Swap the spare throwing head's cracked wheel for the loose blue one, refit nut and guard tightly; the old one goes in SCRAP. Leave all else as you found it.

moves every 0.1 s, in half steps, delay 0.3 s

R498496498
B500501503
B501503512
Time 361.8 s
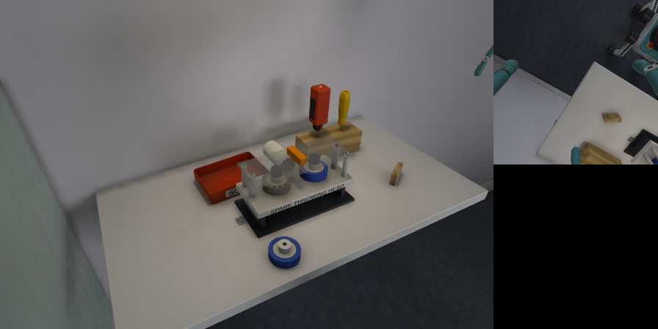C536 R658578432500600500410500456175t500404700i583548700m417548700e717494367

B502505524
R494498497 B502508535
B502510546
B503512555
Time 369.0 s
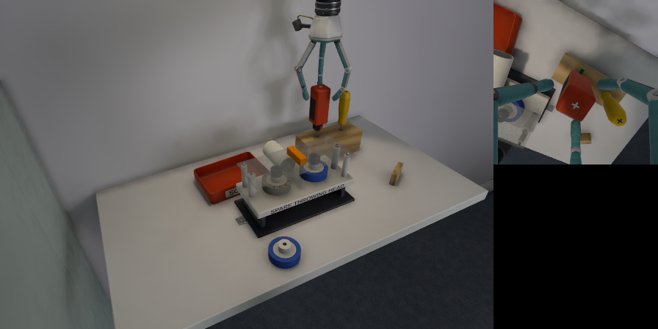C536 R546600463501600499593500538071t500458699i536521699m464521699e621514415

R503578496
R503556496
R503540496
R503522496
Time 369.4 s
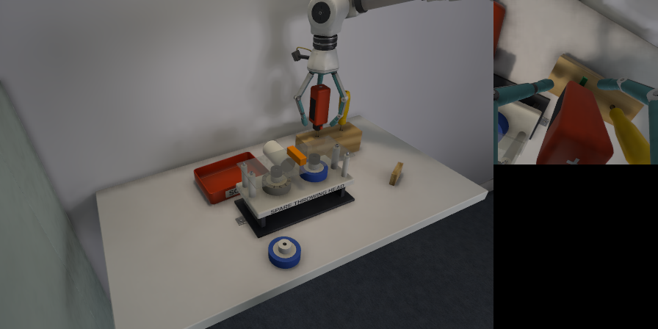C536 R547619463501600499593500538071t500458699i536521699m464521699e619521416

hold
hold
hold
R500496498t500503493i498499493m502499493
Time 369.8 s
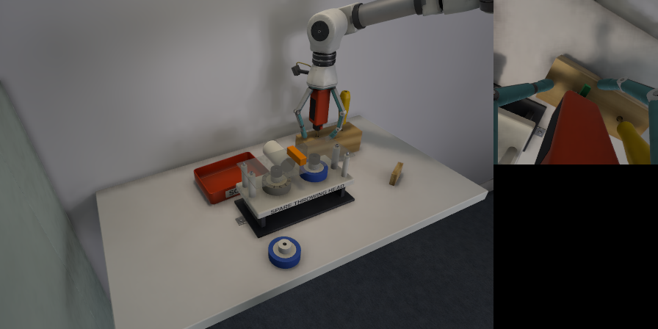C536 R547626463501600499592500538071t500458699i536521699m464521699e618524416

R500496498500500498500t500505487i496498487m504498487
Rt500505487i497498487m504498487
Rt500504487i497498487m503498487
Rt500504487i497498487m503498487
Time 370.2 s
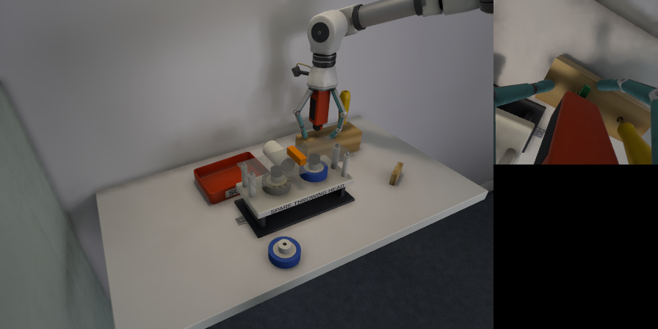C536 R547626463501600500592500538063t500462692i533519692m467519692e618524416

Rt500504487i497498487m503498487
Rt500504490i497498489m503498489
Rt500505494i496498493m504498493
Rt500505497i496498497m504498497
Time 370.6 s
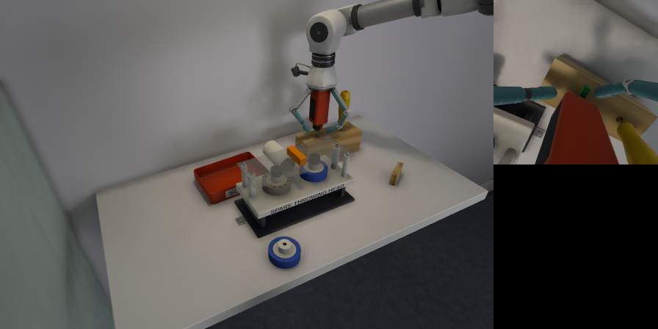C536 R547626463501600500593499538051t500468673i528516674m472516674e618525417

Ri496498500m504498500
Rt500505500i496498500m504498500
Ri496497500m504497500
Rt500504500i496497500m504497500
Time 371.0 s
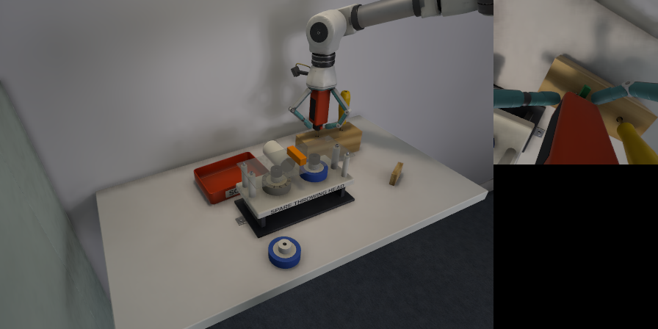C536 R547626463501600499592499538040t500474667i523513667m477513667e618525417

Rt500499500i496497500m504497500
Ri495498500m505498500
Rt500501500i499500500m501500500
Rt500512494i488494493m511494493
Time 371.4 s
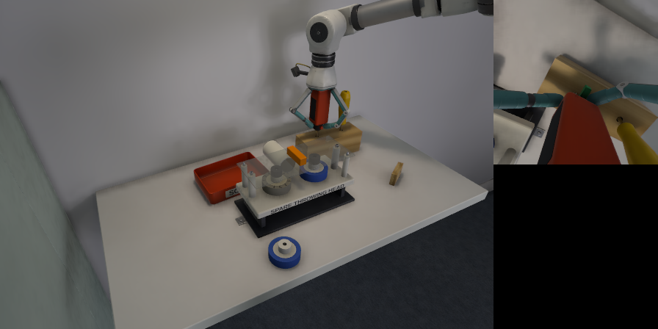C536 R547626463501600499592499538031t500477667i519510668m481510668e618525417

Rt500521488i478488485m522488485
Rt500526483i471483478m530483478
Rt500524485m528483479
Rm528484480
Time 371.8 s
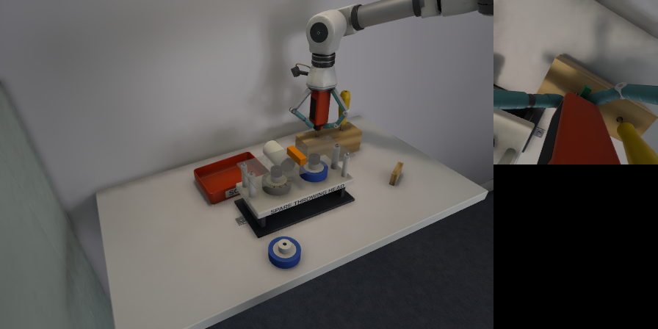C536 R547626463501600499592499538026t500480666i516510667m483510667e618525417

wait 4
R500492498
hold
R500492498
R500492498
hold
Rt500519489i476485483m524487484
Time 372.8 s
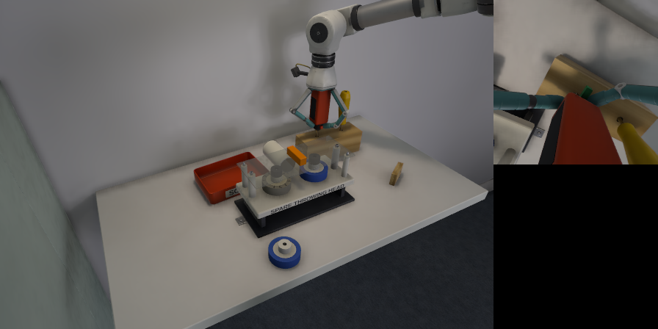C536 R547626463501600499592499538026t500480665i516510666m484509666e618525417

Rt500516492i479487487m520489488
R501484496
R501466496
R501444496
R503424496
R503408496t500518489i476486484m523488485
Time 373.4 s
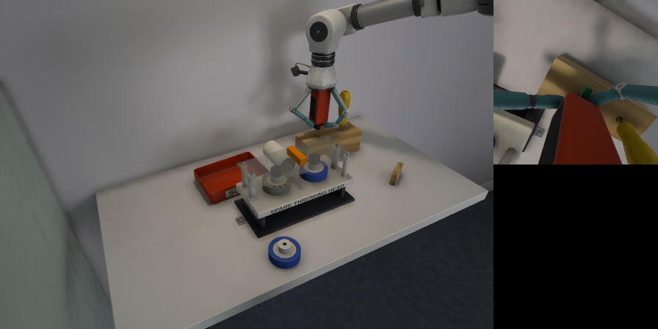C536 R547624463501600499592499538026t500480666i516510667m484510667e618524417

R501400494t500521487i474485481m526486482
R504398474t500523486i471483479m528485480
R507402442
R512412409
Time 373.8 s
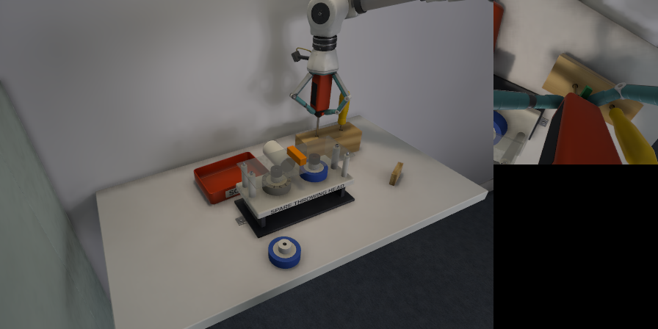C536 R547611463501600500592499538026t500480665i517510666m484510666e620517416

R513422385502500500500
R515432373
R515438369
R515448373
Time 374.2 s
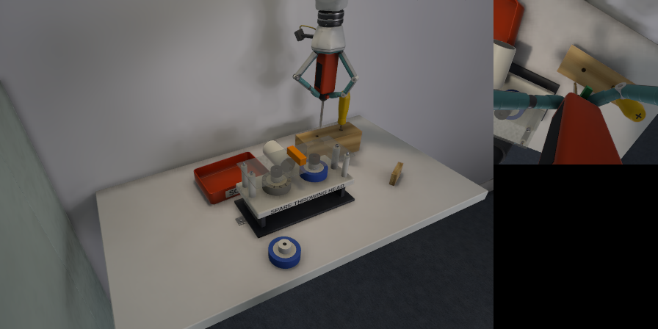C536 R548597451501600501592499538026t500480665i517510666m484510666e625502411

R514460381498500498500
R510484404
R507508440
R504520472
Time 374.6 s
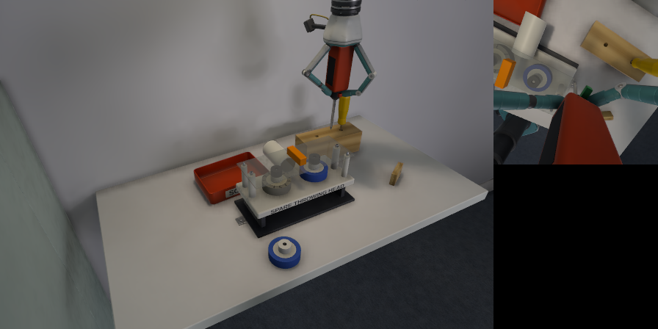C536 R550588431501600502592498538026t500480665i517510666m484510666e631489404

R501516490
hold
hold
hold
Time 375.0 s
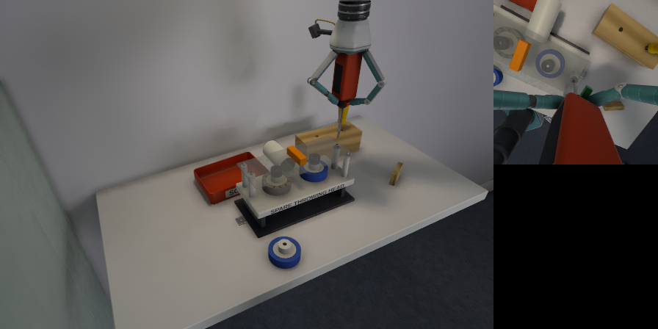C536 R551590423502600501592498538026t500480665i517510666m484510666e632488403

hold
hold
R501496496
R501498496m529486480
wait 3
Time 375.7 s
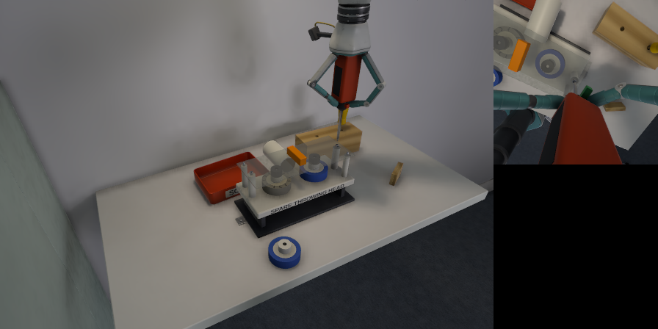C536 R551591423502600501592498538026t500480665i517510666m485510666e632488403

R503500494
R503504494
R503506494500500502500
R501508496
R501508496
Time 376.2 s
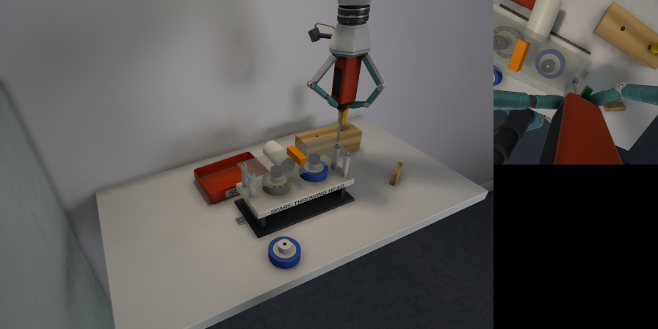C536 R551592423502600501592498538026t500480665i517510666m485510666e632488403

R501506496
R501504496
hold
hold
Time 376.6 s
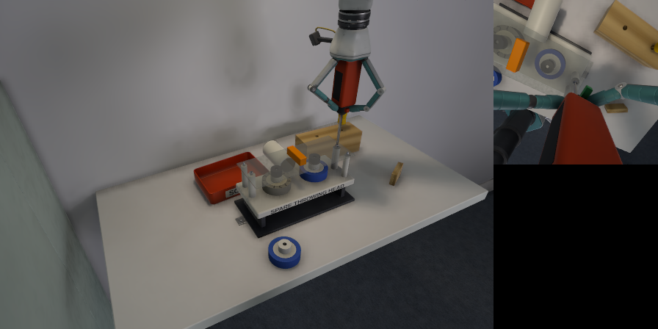C536 R551594423501600500592499538026t500480665i517510666m485510666e632489403

R501504496
R501510496
R501514496
R500518498
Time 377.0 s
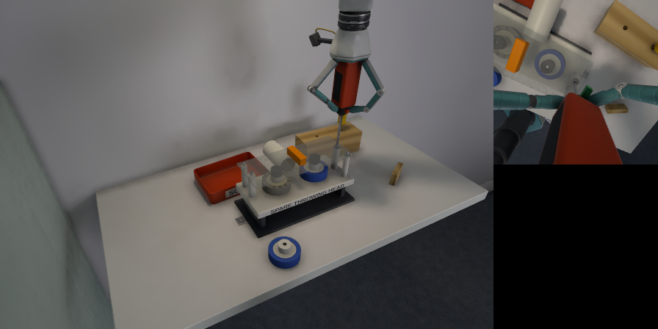C536 R551594423501600501592499538026t500481665i517510666m485510666e632489404

hold
Rt500523485i472483480m527483481
hold
hold
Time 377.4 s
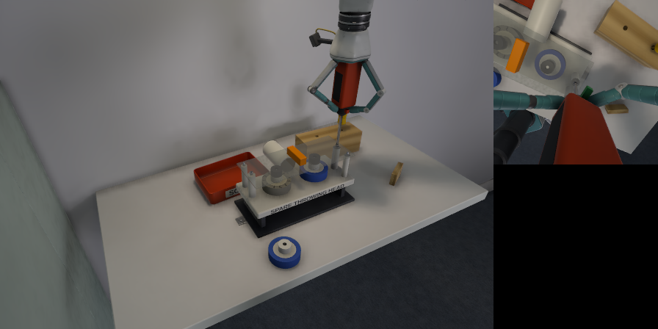C536 R551594423501600501592499538025t500481665i517511666m485510666e631489404

hold
hold
R502518498
hold
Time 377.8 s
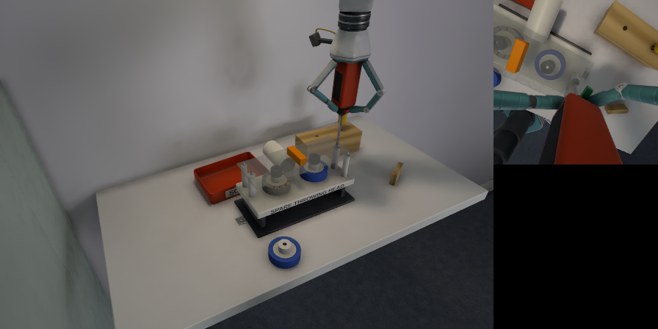C536 R551594423501600501592499538025t500481665i516511666m485510666e631489404

R500518498
hold
R500518498
hold
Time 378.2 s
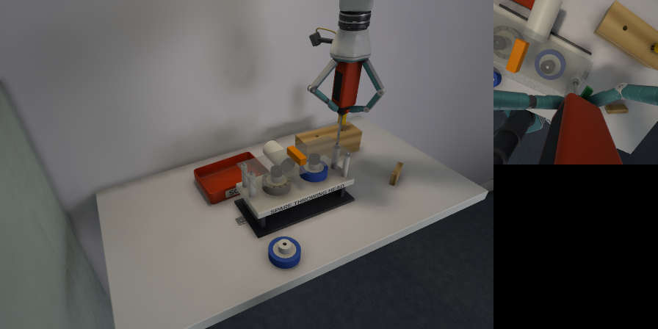C536 R551594423501600501592499538025t500481665i516511666m485510666e632489404

R500518498
hold
R500518498
R500518498
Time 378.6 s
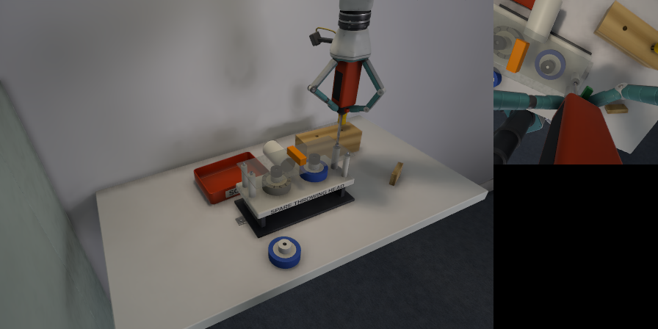C536 R551593423501600501592499538025t500481665i516511666m485510666e632489404

hold
hold
R500518498
R500518498
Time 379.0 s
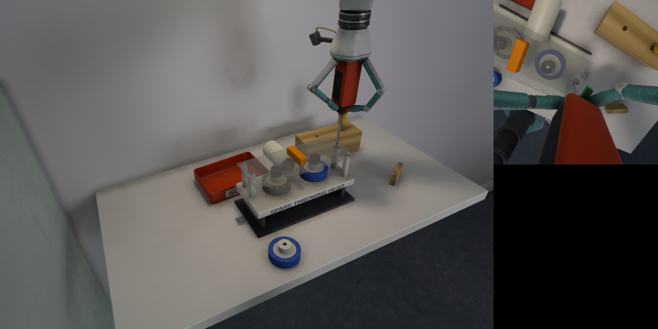C536 R551593423501600501592499538025t500481665i516511666m485510666e632489404

hold
hold
R500518498
hold
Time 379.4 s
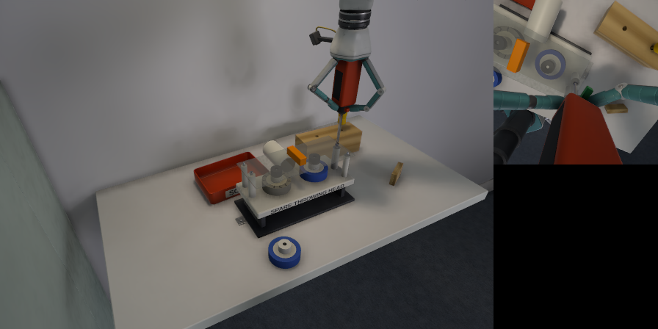C536 R551593423501600501592499538025t500481665i516511666m485510666e632489404

hold
hold
hold
R502516498500498498500
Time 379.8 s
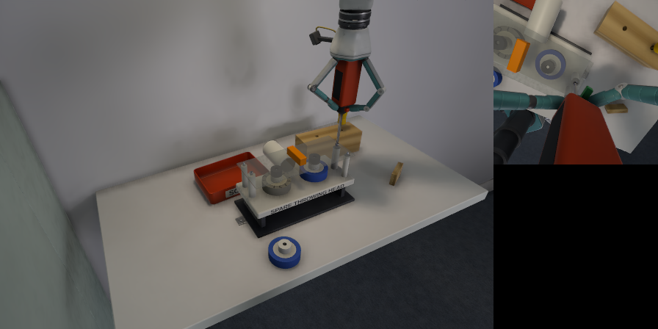C536 R551593423501600501592499538025t500481665i516511666m485510666e632489404

R502508498500490498500
R502500498500484498500
R500498498500484500500
hold
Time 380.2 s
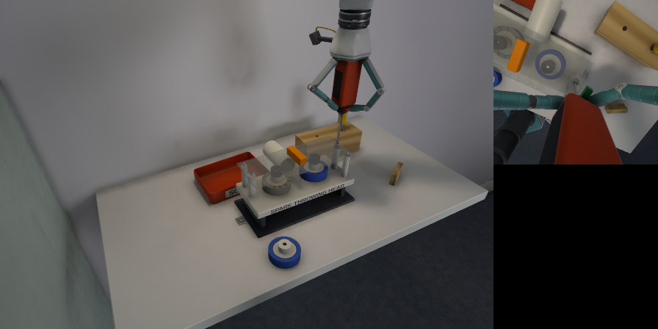C536 R551593423501600501592498539025t500481665i517510666m485510666e632489404

R501498496500496500500
hold
hold
hold
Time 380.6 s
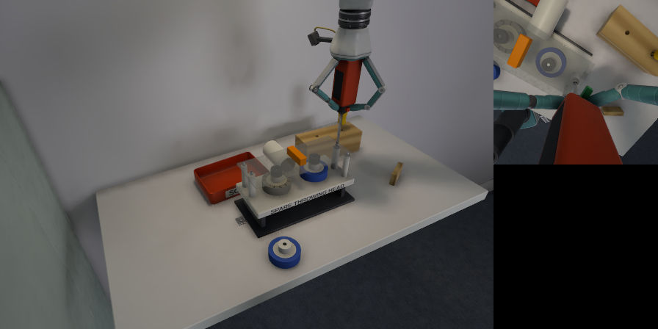C536 R551593423501600501589498546025t500481665i516510666m485510666e632489403

R501486496
R499474496
R485456490
R468446481
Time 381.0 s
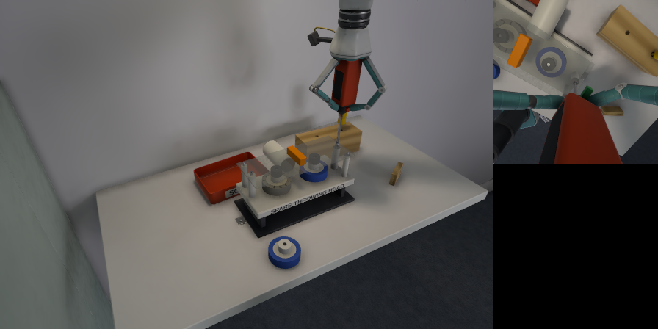C536 R551593423502600501589498546025t500481665i516510666m485510666e632489403

R436454466
R410472454e442560550
R404488451e433578557
R413494457e434578551
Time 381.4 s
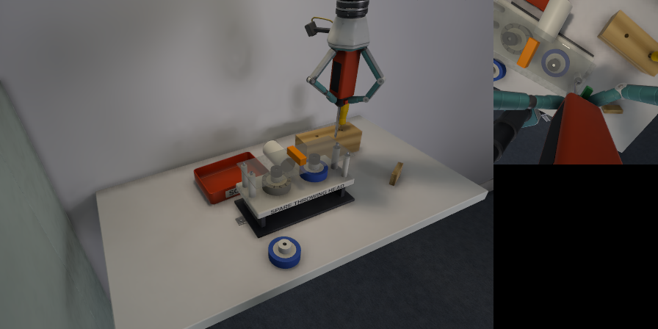C536 R547586421501600501589498546025t500481665i516511666m485510666e630489404

R427494463e438548535
R429492463e431490518
R421492460e413432499
R409492456e398414491
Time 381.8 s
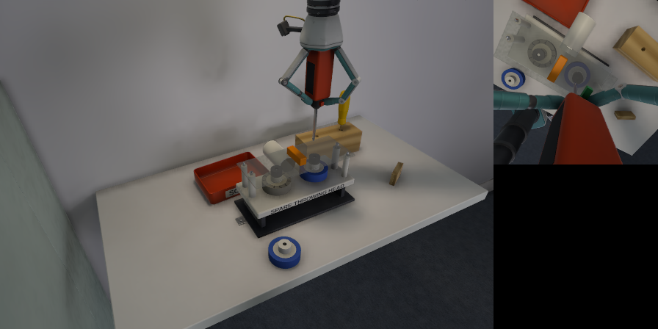C536 R532585414502600501589498546025t500481665i516511666m485510666e618500413

R398494449
R387494443
R387502445
R396514448
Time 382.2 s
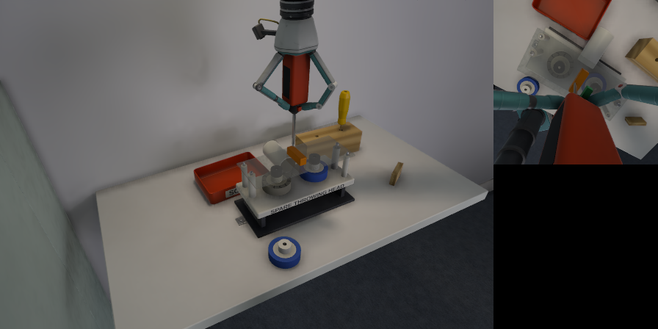C536 R518584407503600501589497546025t500481665i516511666m485510666e601487412

R425528461
R459534476
R485526490
hold
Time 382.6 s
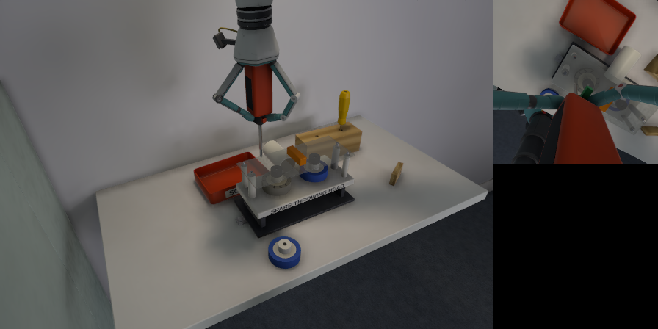C536 R500587399503600501589497546025t500481665i516511666m485510666e580479408

R502502498
hold
hold
hold
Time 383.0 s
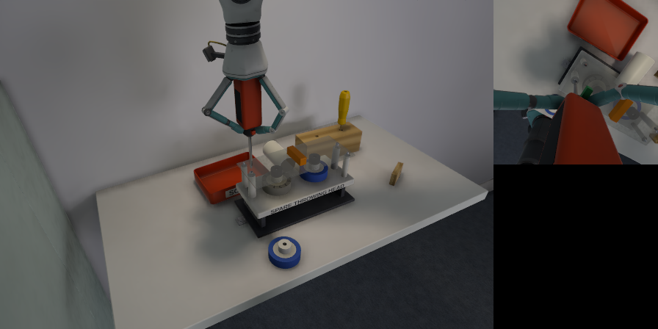C536 R498591398502600501589498546025t500481665i516511666m485510666e577480408

R501500496
R501502496498500500500
R501506496
R500506498
R501508496
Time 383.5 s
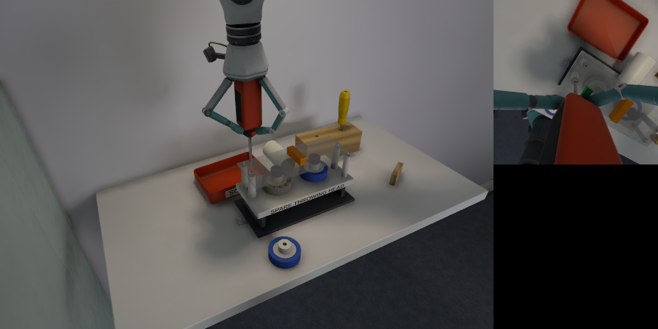C536 R498592398502600501589498546025t500481665i516511666m485510666e577481408

R501506496
R503504496
hold
hold
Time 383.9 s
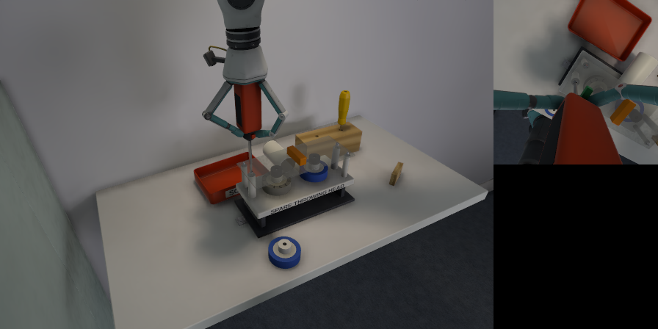C536 R498594398502600500589498546025t500481665i516511666m485510666e576481409

R501506496
R501512496
R503516496
R502518498
R502520498
